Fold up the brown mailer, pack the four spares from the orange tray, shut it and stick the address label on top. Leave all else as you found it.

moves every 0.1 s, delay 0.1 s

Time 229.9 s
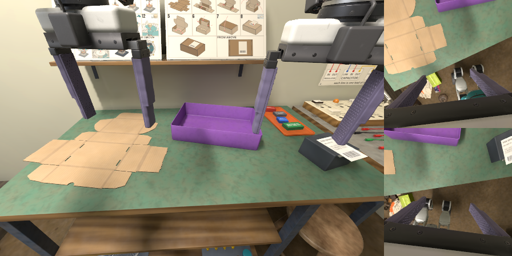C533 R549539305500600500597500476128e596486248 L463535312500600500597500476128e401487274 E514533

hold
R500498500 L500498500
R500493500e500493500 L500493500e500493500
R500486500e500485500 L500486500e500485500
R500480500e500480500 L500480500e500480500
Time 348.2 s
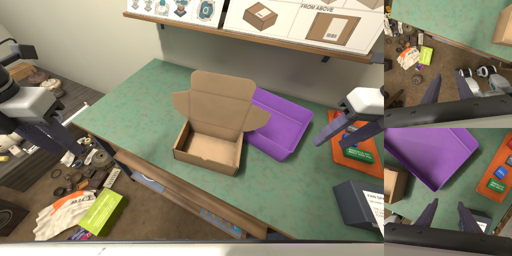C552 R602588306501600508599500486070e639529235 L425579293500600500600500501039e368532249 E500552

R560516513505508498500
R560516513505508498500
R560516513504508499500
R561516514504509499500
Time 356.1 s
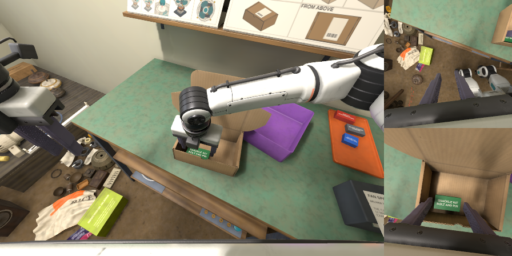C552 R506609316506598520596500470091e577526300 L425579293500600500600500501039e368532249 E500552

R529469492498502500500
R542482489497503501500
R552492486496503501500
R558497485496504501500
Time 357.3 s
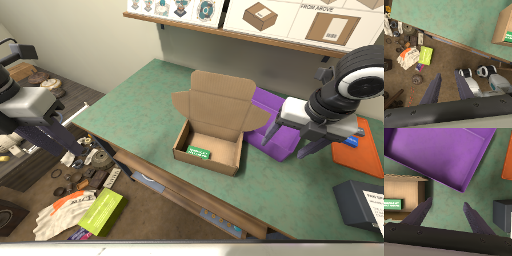C552 R574595308504599511591501458091e633527255 L425579293500600500600500501039e368532248 E500552

R560498518502505498500
R560499517502505498500
R560500516502504498500
R560500516502504498500
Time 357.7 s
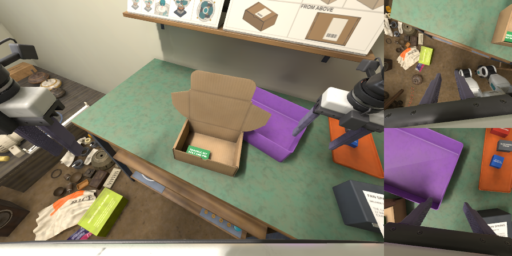C552 R600594316507599513588500452091e637529243 L425579293500600500600500501039e368532249 E500552

R559500517502505498500
R558501518502504498500
R559504518502504498500e499498500
R559507518502504498500e499497505 Le499502502
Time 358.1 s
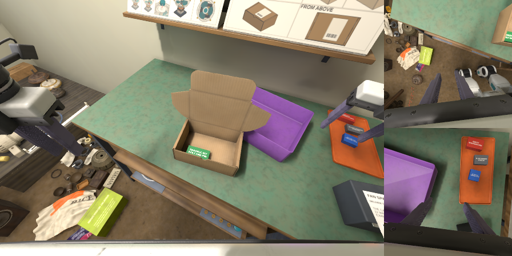C552 R627595323509599514584500446091e637530241 L425579293500600500600500501039e368532248 E500552

R558510518502504498500e497498511
R555515517502504498500
R545524515502504498500
R533530511
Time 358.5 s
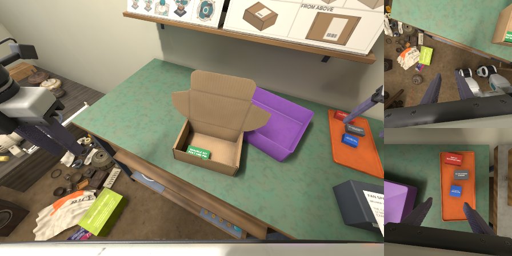C552 R652601331511598516581500441091e636530247 L425579293500600500600500501039e368533249 E500552

R518520507501501499500
R504507504
hold
R499500501
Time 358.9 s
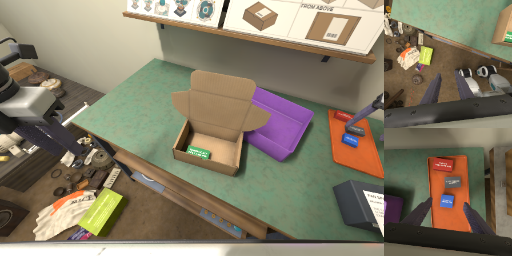C552 R658608333512598516580500440091e635531249 L425579293500600500600500501039e368533249 E500552

R500500500500500499497
R500500500
hold
hold
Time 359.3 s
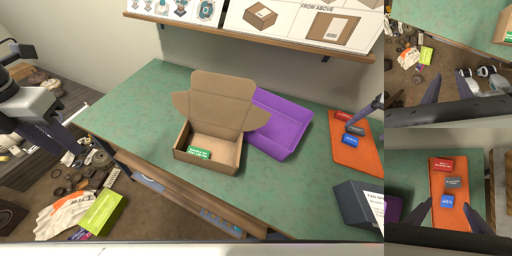C552 R658608333513598516580499440091e635531249 L425579293500600500600500501039e368533249 E500552

R499500500500500501497
hold
R500500500500500500497
hold
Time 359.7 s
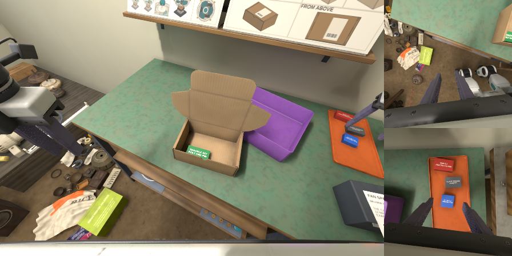C552 R658608333512598516580500440083e635531249 L425579293500600500600500501039e368533249 E500552

R500500500500500500497
hold
R500500500500500500497
hold
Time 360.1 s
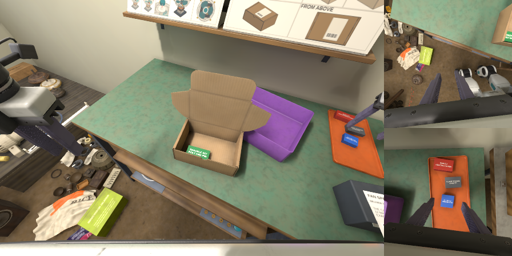C552 R658608333512598516580500440077e635531249 L425579293500600500600500501039e368533249 E500552

R500500500500500500497
hold
R500500500500500500497
hold
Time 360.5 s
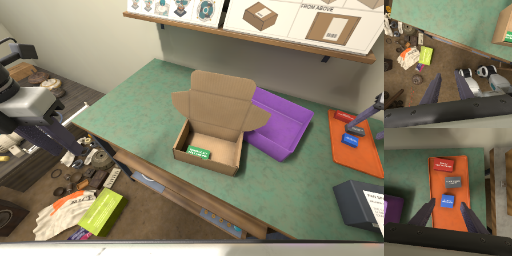C552 R658608333513598516580500440070e635531249 L425579293500600500600500501039e368533249 E500552

R500500500500500500497
hold
R500502500
R500512500
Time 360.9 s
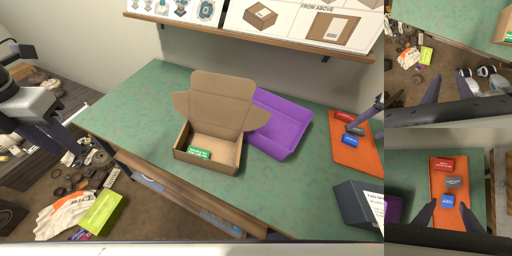C552 R658608333513598516580500440068e635531249 L425579293500600500600500501039e368533249 E500552

R500523500500499500500
R500528500
R500527500
R500522500
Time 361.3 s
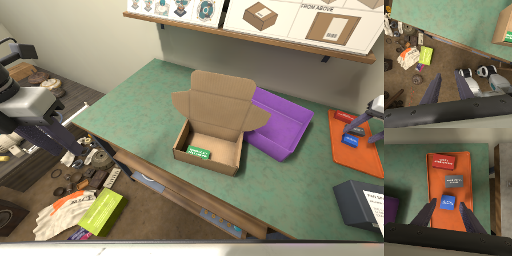C552 R658618333512598516580500441068e634533251 L425579293500600500600500501039e368533249 E500552

R500515500
R500508500
hold
hold
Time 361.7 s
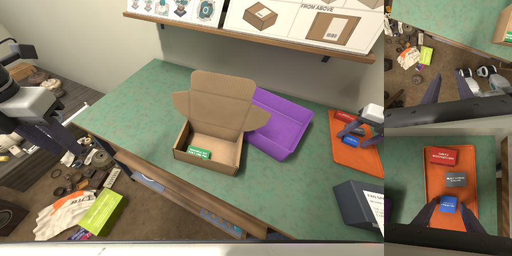C552 R658623333512598516580500441068e634535252 L425579293500600500600500501039e368533249 E500552

hold
R500499500500500500497
hold
R500500500
hold
R500500500500500500497
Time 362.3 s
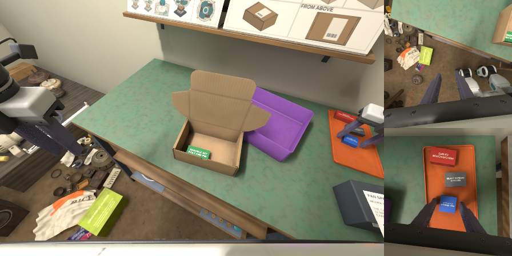C552 R658623333512598516580500441065e634535252 L425579293500600500600500501039e368533249 E500552

hold
R500500500500500500497
hold
R500500500500500500497
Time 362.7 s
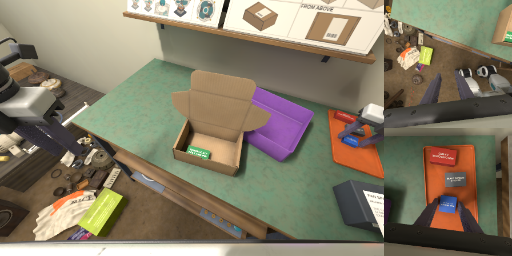C552 R658623333512598516580500441059e634535252 L425579293500600500600500501039e368533249 E500552

hold
R500500500500500500497
hold
R500500500500500500497
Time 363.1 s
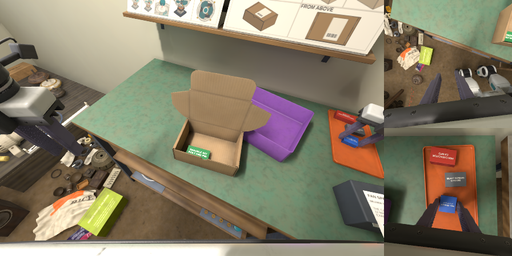C552 R658623333512598516580500441053e634535252 L425579293500600500600500501039e368533249 E500552

hold
R500500500500500500497
hold
R500500500500500500497
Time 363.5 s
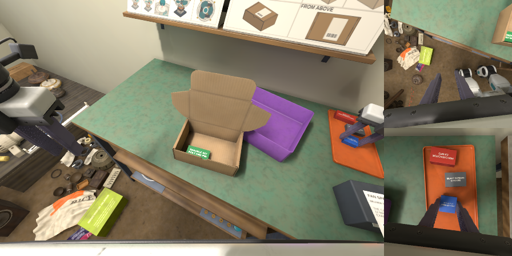C552 R658623333512598516580500441046e634535252 L425579293500600500600500501039e368533249 E500552

hold
R500500500500500500497
hold
R499487500
R497464499
R486453496500499500500
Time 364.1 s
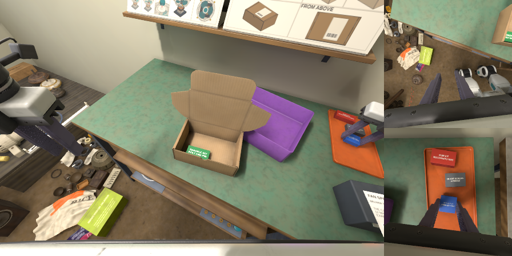C552 R658616333512598516580500441046e635533250 L425579293500600500600500501039e368533249 E500552

R470457492499497500500
R458466489499496501500
R452471488499495501500
R448476486498495501500e501495491
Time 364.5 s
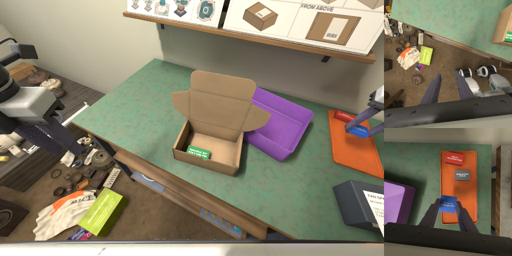C552 R641600328511598517584500445046e637530242 L425579293500600500600500501039e368533249 E500552

R445483486497495501500e500495496
R444491485498495502500e499496499
R442497484498494502500
R441499484498494502500
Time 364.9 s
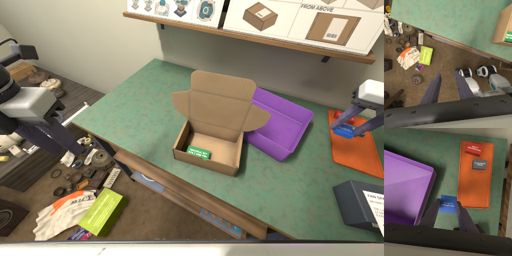C552 R617594322509598515588499452046e637529241 L425579293500600500600500501039e368533249 E500552

R441501484497494502500
R441502484497494501500
R441501485498495501500
R441501485498495502500
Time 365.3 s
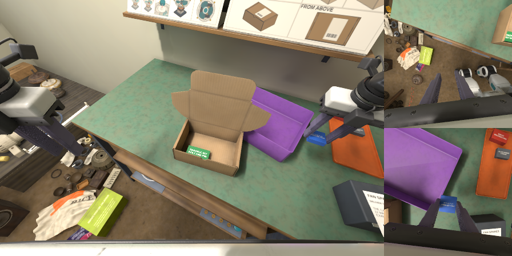C552 R591594315507599513591499460046e635528249 L425579293500600500600500501039e368533249 E500552

R441503484498494502500e488492530
R442504485498494502500e484490534
R443504487498494502500
R443504492499495501500
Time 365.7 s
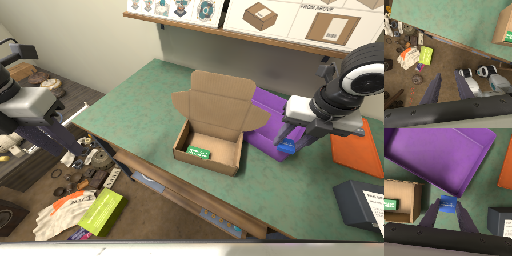C552 R565596308504599511595499468046e628524264 L425579293500600500600500501039e368533249 E500552

R443503500502497500500
R443503507504499500500
R444502513504500499500e455493544
R451508515505500499500
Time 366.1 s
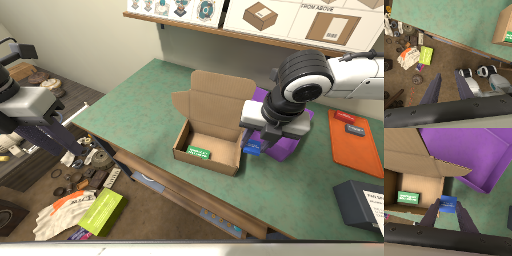C552 R540597310506599515595499470046e609522285 L425579293500600500600500501039e368533249 E500552

R461518513504500499500
R474532508503499500500
R487545504
R496548502
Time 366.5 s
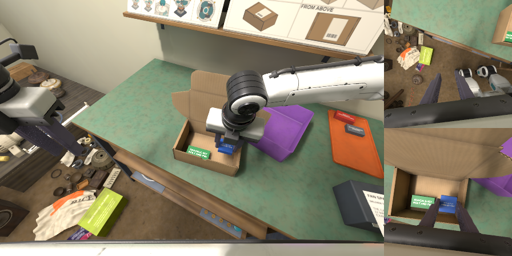C552 R528611314507598520596499471046e596529294 L425579293500600500600500501039e368533249 E500552

R500542501e495522502
R501528500e497511501
R501511499e499504500
hold
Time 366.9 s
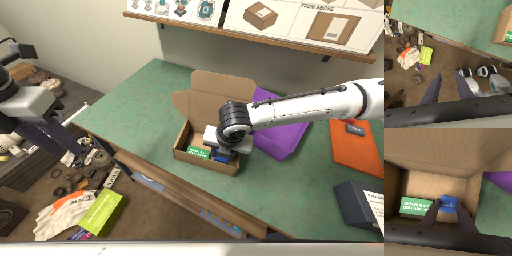C552 R527623314507598520596500471046e595535295 L425578293500600500600500501039e368532249 E500552

R500500500
hold
R500500500500500500513
hold
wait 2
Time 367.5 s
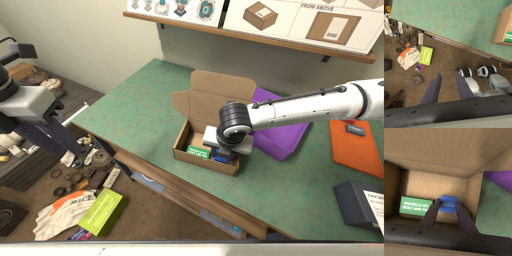C552 R527623314506598520596500471046e595535295 L425578293500600500600500501039e368532249 E500552

hold
hold
R501486500
R500462500
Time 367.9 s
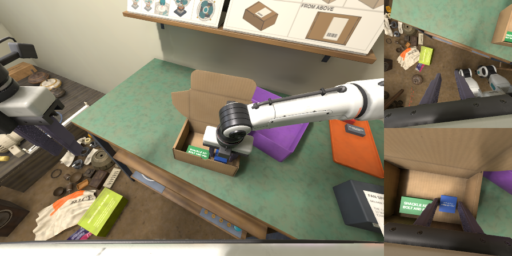C552 R527623314506598520596500471059e595534294 L425578293500600500600500501039e368532249 E500552

R503448499
R509450497
R520461493498501501500e521477485
R532474488496502501500
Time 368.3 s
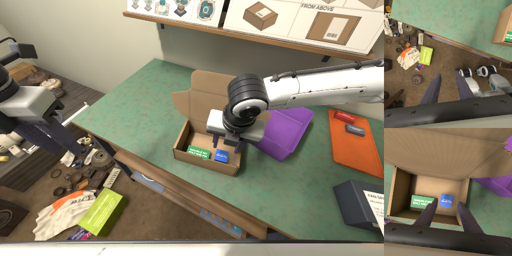C552 R530602313506598520596500471059e602523290 L425578293500600500600500501039e368532249 E500552

R543486485494502502500
R551494483493502502500
R555497487494503501500
R556498494
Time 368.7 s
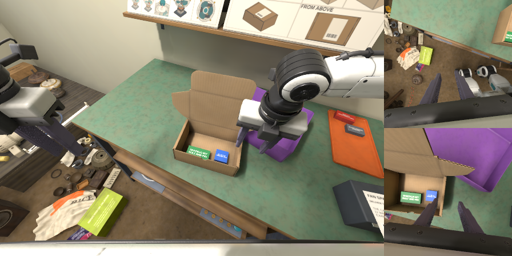C552 R551596307503599511595500468059e622524273 L425579293500600500600500501039e368533249 E500552

R556498504499502500500
R557497513501502499500
R557497519502502498500
R556497521503502498500e512501470
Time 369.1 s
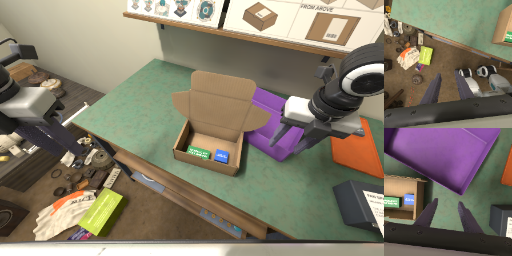C552 R576595310503599511594501465059e633527254 L425579293500600500600500501039e368533249 E500552

R556498521503502498500
R556499521504501497500
R557500521504501497500
R557501521503502498500
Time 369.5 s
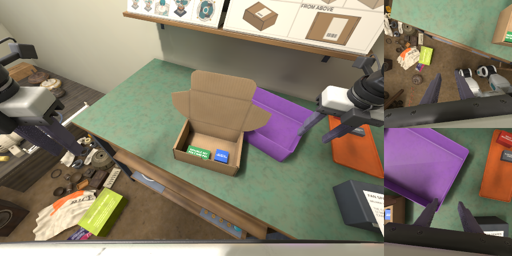C552 R601594319506599515593500463059e637528244 L425579293500600500600500501039e368533249 E500552

R556501521503502498500
R556502521504502498500
R555505521504501498500
R555509521503501498500
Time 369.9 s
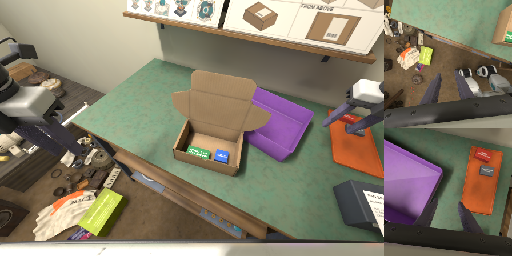C552 R626595329508598520592500460059e637529242 L425579293500600500600500501039e368533249 E500552

R554511522503502498500e496498510
R554511522504502498500
R555508522504501497500
R555506522504502497500
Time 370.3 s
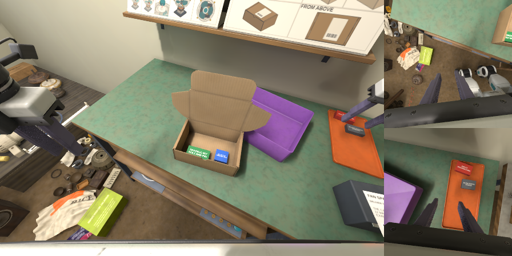C552 R651600338510597523591500458059e635530249 L425579293500600500600500501039e368533249 E500552

R549510521
R538520516503501498500
R524521511
R510511506
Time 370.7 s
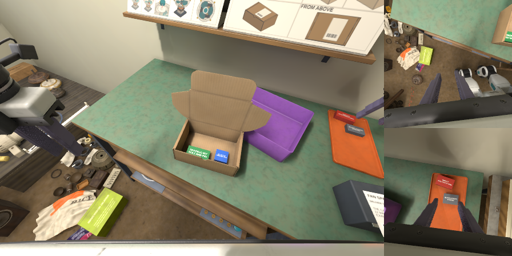C552 R670606345513595527590500456059e631533259 L425579293500600500600500501039e368533249 E500552

hold
hold
hold
hold
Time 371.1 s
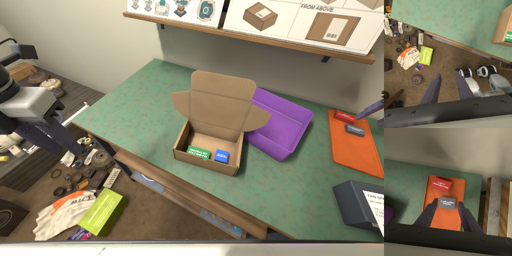C552 R671608346514595528590500456059e630533260 L425579293500600500600500501039e368533249 E500552

R499500500500500500517
hold
R500500500
hold
hold
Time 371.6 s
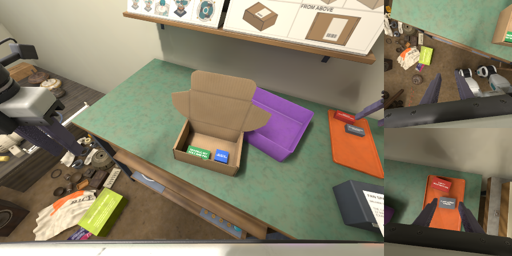C552 R671608346514595528590500456076e630533260 L425579293500600500600500501039e368533249 E500552

hold
R500502500
R500512500
R499523500500499500500
R500527500
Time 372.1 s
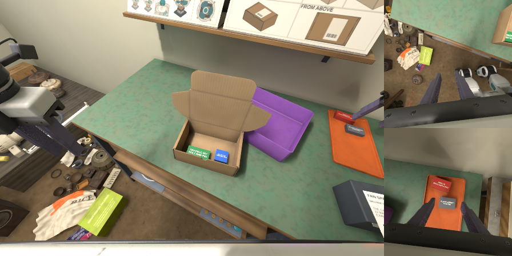C552 R671611346514595528590500457076e630535261 L425579293500600500600500501039e368533249 E500552

R500526500500499500500
R500521500
R500515500e497503504
R500508501
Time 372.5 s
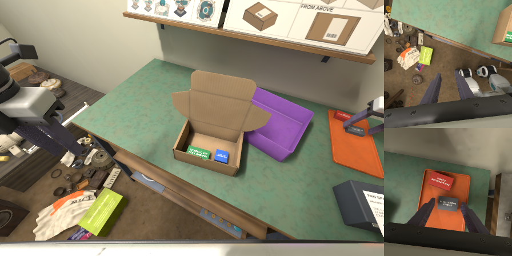C552 R671622346513595528591500458076e628539263 L425579293500600500600500501039e368533249 E500552

hold
R500500500
hold
R500500500500500500497
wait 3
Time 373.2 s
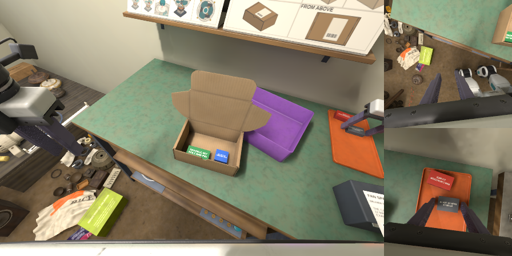C552 R671623346513595528591500458076e628539264 L425579293500600500600500501039e368533249 E500552

R500500500500500500497
R500500500500500500497
R500500500500500500497
R500500500500500500497
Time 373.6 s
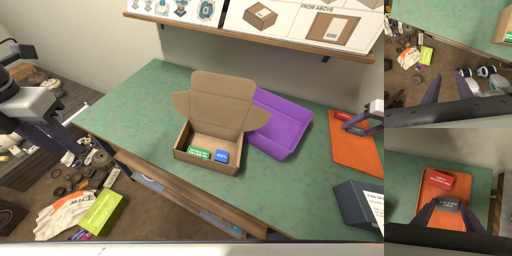C552 R671623346513595528591500458069e628539264 L425579293500600500600500501039e368533249 E500552

R500500500500500500497
R500500500500500500497
R500500500500500500497
R500500500500500500497
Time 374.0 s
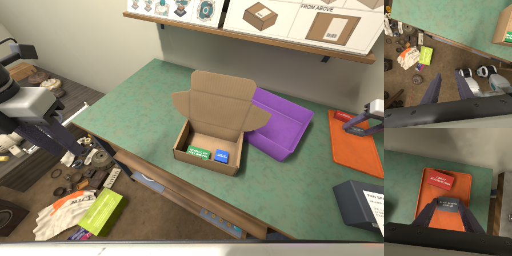C552 R671623346513595528591500458063e628539264 L425579293500600500600500501039e368533249 E500552

R500500500500500500497
R500500500500500500497
hold
R500500500500500500497
hold
R500500500500500500497
R499496500
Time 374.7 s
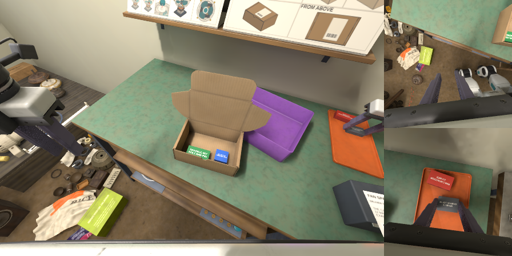C552 R671623346513595528591500458059e628539264 L425579293500600500600500501039e368533249 E500552

R498475499
R494455497
R480453490499499501500
R466461484
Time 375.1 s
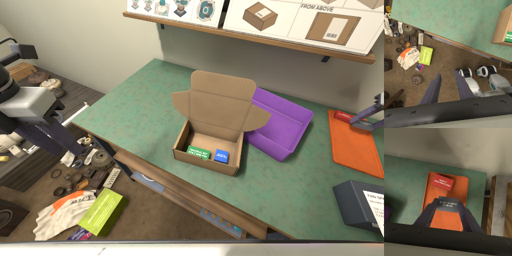C552 R667608344513595527591500458059e632532256 L425579293500600500600500501039e368533249 E500552

R458469480498499501500
R453474478497498501500
R449481477497498502500
R447488477496498502500
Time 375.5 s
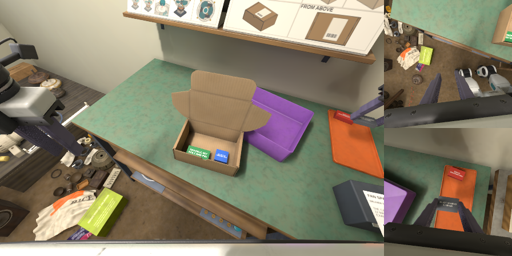C552 R647596335512596525592499460059e637530243 L425579293500600500600500501039e368533249 E500552

R445496477496498502500
R444500478496498502500
R443501478496498502500
R442501479496498502500
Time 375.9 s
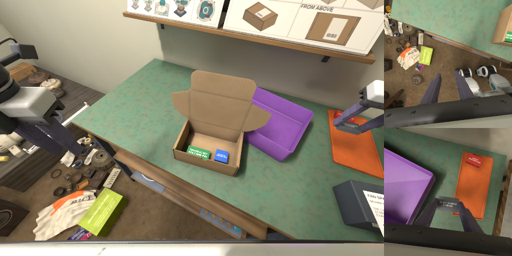C552 R623594325510597521593499463059e638530239 L425579293500600500600500501039e368533249 E500552

R441502481496497503500e498496507
R441502482496497503500e497494513
R440502483496498502500e495494520
R440502484497498502500e492494526
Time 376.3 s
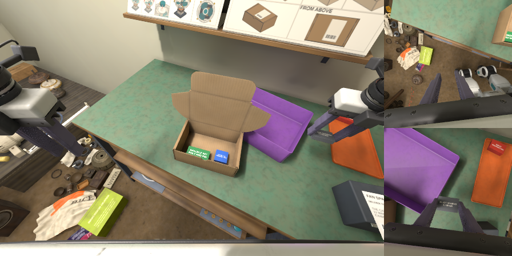C552 R597595317507598517594499466059e636529245 L425579293500600500600500501039e368533249 E500552

R441501486497498502500
R442502487496498502500
R441504488496498502500
R441505491497498502500
